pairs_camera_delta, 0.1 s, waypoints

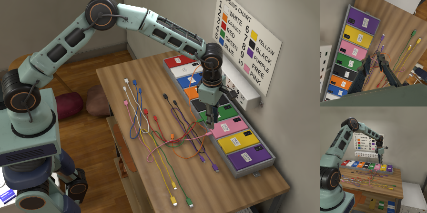R 190 52 1225, 11 73 67, -50 62 -60, 24. Base. Camera 1087, -1 -70 -71

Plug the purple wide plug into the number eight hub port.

position x=+21 y=+75 z=-37 rotation rx=-1.0 ry=+16.8 rz=+15.9 | base forward=+0 left=+0 turn_left=+0.0
